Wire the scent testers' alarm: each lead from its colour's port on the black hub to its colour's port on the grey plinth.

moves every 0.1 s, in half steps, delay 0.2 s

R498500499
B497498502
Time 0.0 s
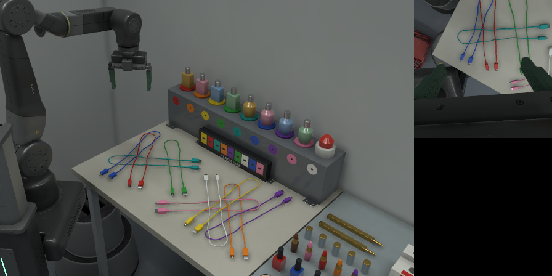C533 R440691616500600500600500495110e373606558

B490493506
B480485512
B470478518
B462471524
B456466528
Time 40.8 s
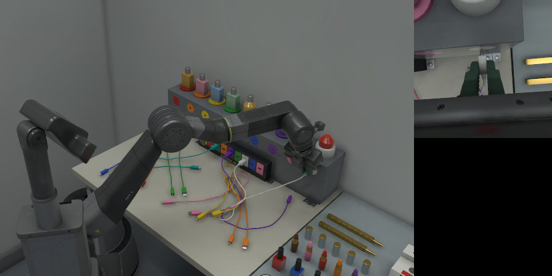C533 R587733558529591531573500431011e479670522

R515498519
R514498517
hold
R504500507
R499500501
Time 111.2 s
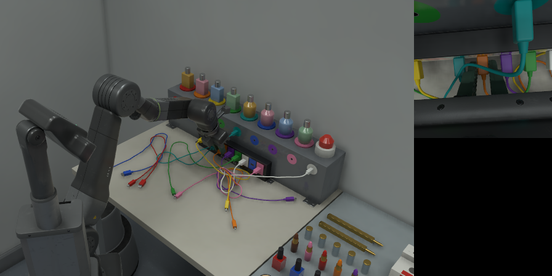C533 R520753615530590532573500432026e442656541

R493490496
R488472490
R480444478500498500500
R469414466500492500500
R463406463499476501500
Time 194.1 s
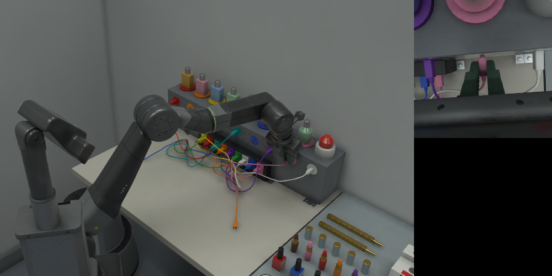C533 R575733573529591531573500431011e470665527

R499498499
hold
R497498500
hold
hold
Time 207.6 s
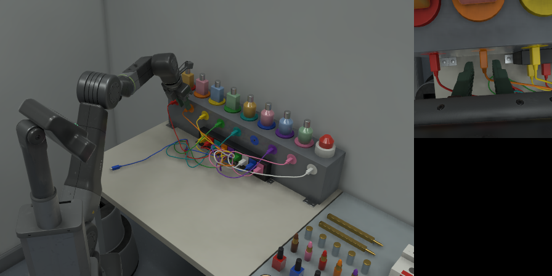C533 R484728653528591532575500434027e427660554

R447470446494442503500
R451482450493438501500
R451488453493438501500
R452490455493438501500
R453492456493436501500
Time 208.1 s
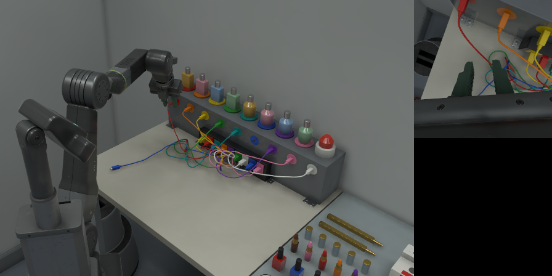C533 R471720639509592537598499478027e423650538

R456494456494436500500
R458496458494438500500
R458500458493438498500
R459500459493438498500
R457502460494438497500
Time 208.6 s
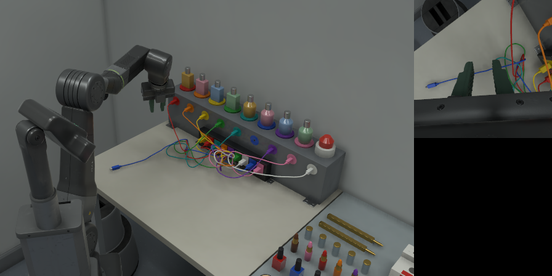C533 R459719628489594531594500535027e421647530

R459504462496436496500
R459504462496436496500
R462506462495438494500
R463506463495438494500
R464508465497438494500
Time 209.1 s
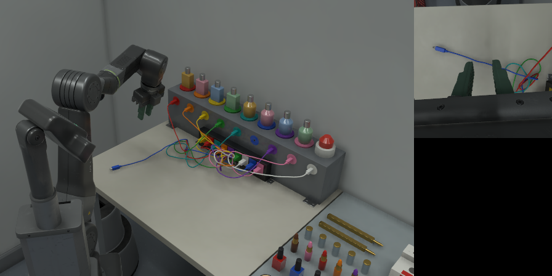C533 R448720618478596517559499580027e419646527

R466510466497438494500
R466512466497438494500
R468514469500438494500
R470514471500438494500
R474516475500438494500
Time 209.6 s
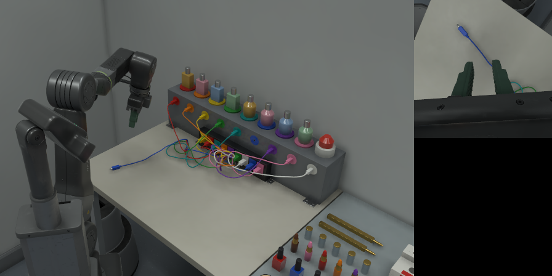C533 R439723609478598501506500600027e416645525

R478518479500442494500
R488518487502454496500
R493512493500470497500
R497506497501486499500
hold
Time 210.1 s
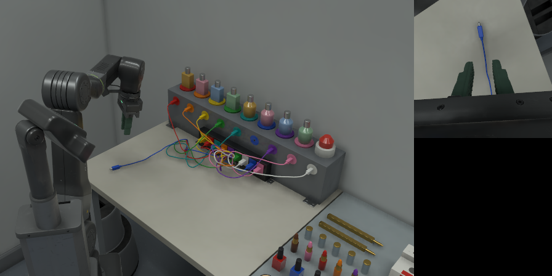C533 R434728604485599493458500591027e414644524

hold
hold
R500500497499500501500
R497510497495500510500
R493528496489498518500
R485558492485496528500
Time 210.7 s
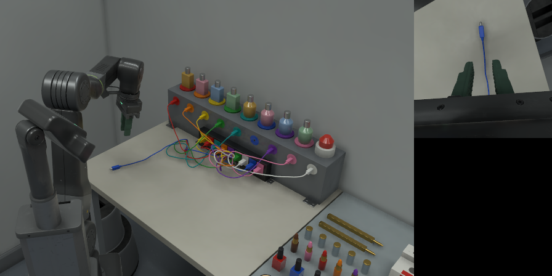C533 R434728604485599492454500589027e414645524

R478584488483496532500
R472596485488496522500
R469596482494498511500
R469580482
R476560484
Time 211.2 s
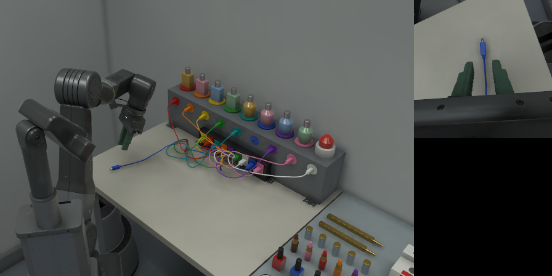C533 R430745602465592480452500588027e418649537

R483542488
R486532491
R489522494
R492514494500500500473
R497506497
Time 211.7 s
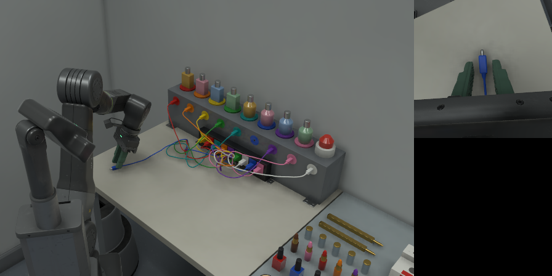C533 R424761599463591480452500587027e418651542

hold
hold
hold
hold
hold
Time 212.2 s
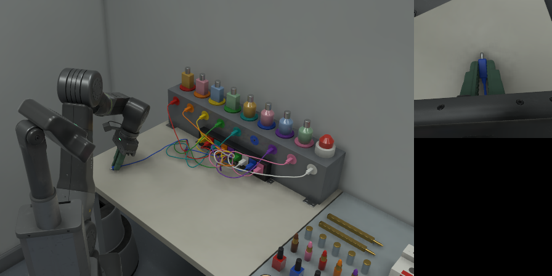C533 R423763598463591479452500587011e417652543

hold
hold
hold
R500500497
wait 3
R504480499
R513454502
R531422504
R551400505500502500500
R572396501500510500500
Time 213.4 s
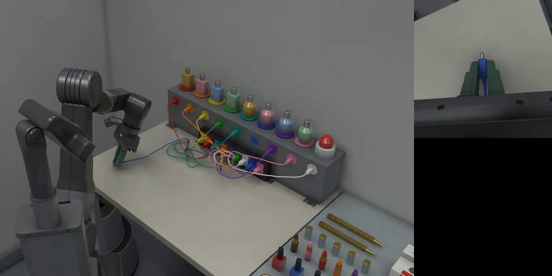C533 R425757599463591480452500588011e418651541

R588408497500520500500
R594426495500538500500
R592440493500554500500
R588454492500562500500
R582466491500564500500
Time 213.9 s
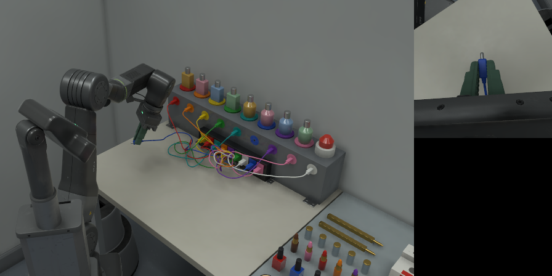C533 R447733599460591488471500596011e423648533

R578474493500564500500
R575478493500564500500
R574480491500564500500
R571484491501564499500
R570488492501564499500
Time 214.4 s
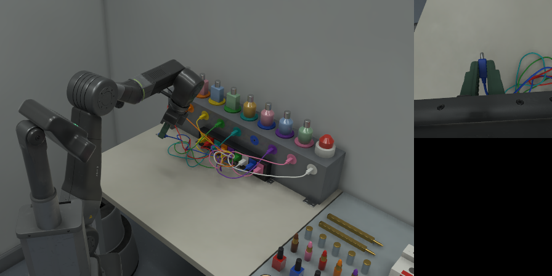C533 R468726597459590512530500596011e429647526

R570490492500564500500
R570492492500564500500
R570494492500564500500
R567496492501564499500
R568498494501564499500
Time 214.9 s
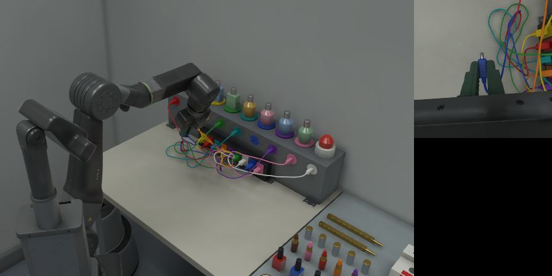C533 R488723596473590533578500563011e432646521

R567498492499564499500
R568502494499564499500
R568504494500564500500
R568506494501564499500
R568508494501564499500
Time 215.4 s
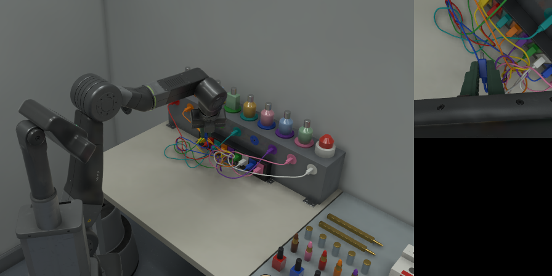C533 R506723594496590543600500508011e433646518

R567510495501564499500
R568512497500564500500
R572516498500564500500
R575524501499554499500
R572530504500540497500
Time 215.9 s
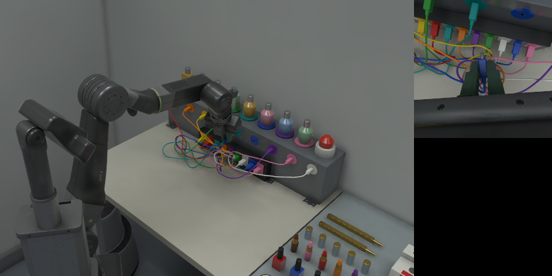C533 R525726593521590538587500452011e437647521

R552528506501522499500
R531522507
R511512503
R503504500
hold
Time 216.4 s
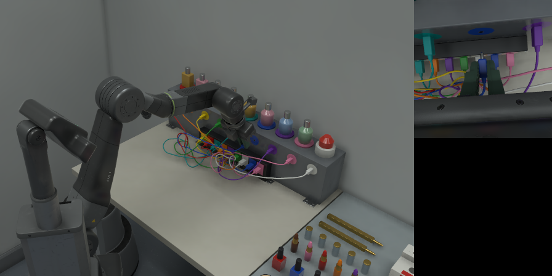C533 R539733594530590532573500431011e446653529

hold
R507498507499500501500
R515498516
R516500520499500501500
R514498517
R511498512
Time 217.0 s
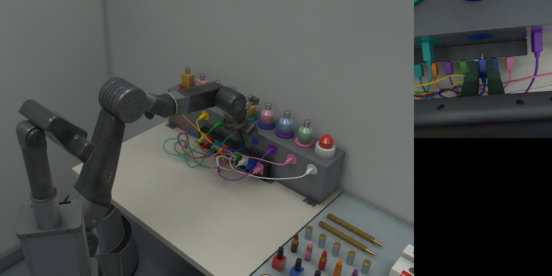C533 R541733596529590531573500432011e448654531

R510498510
R510498510
R510498510
R512498513
R516498518
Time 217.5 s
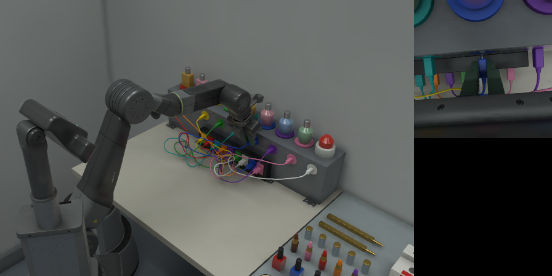C533 R545733600529591531573500431011e452657534

R515498516
hold
R504498504
R500498500
R499498499502500496500
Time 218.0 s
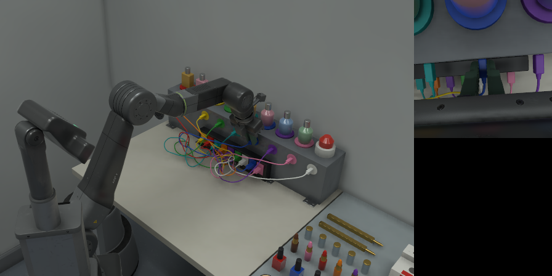C533 R546733601527591530573500432011e454659536

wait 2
R499498499
hold
R499498499500500500500
hold
R499498499500500500516
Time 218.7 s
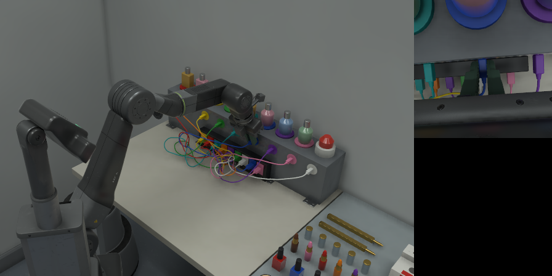C533 R546733601529591530573500432011e453658535

hold
hold
hold
R496496498
R492486494
R486468488
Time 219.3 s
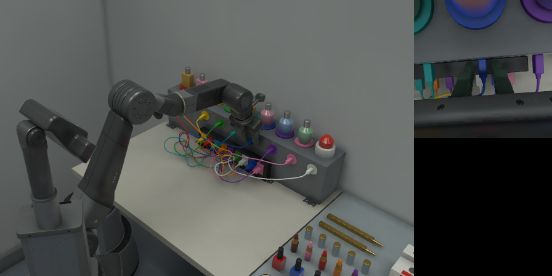C533 R546733601529591530573500432027e453658535

R473444474501500499500
R455426460503500497540
R441422448504500496540
R432426445506500495540
R430434442507500493540
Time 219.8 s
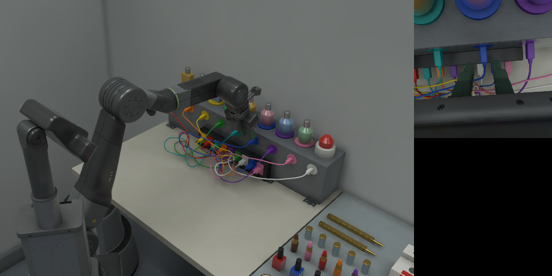C533 R541723596530590531573500432027e446653529

R426440441507500493533
R421448439509500492500
R420454441510500490500
R417464438510500490500
R417476438510500490500
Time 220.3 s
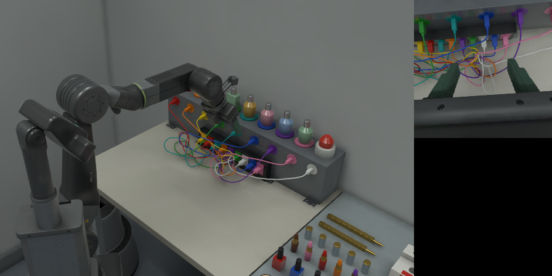C533 R522706581536586537573500432070e424642509

R435494451510500490500
R460510469509500492500
R482514487
hold
hold
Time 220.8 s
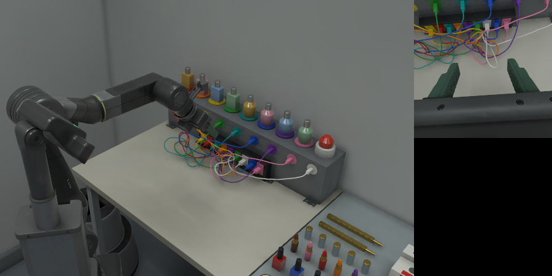C533 R504702568543578545573500431070e404641490

hold
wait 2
R499500501
R497500503
hold
R499500501
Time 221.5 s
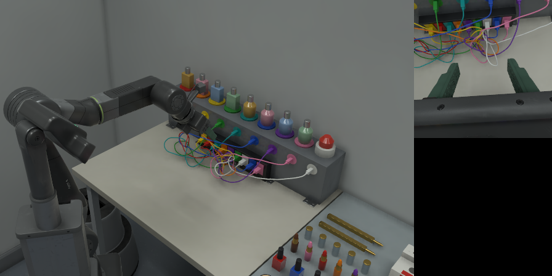C533 R504703567543578546573500431070e403641489

hold
hold
hold
hold
hold
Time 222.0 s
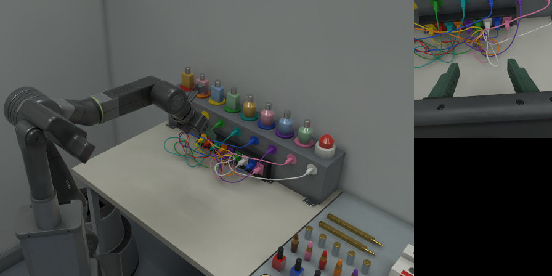C533 R504703568543578546573500431070e403641489

hold
hold
hold
hold
hold
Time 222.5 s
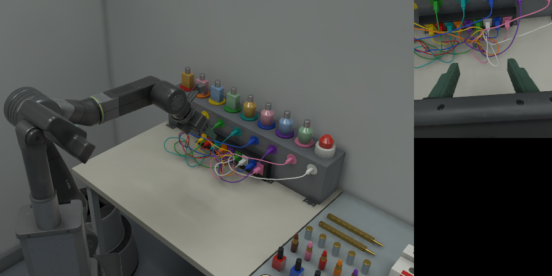C533 R504703568543578546573500431070e403641489

done
